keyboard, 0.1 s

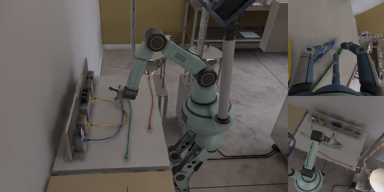R -139 959 1423, -29 55 79, 72 -42 55, 30, tips 0 -23 147, 20 11 146, -20 12 147. Base. Camera 1856, 1 57 82, 100 -2 0

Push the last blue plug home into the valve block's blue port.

> a1 f5 w4
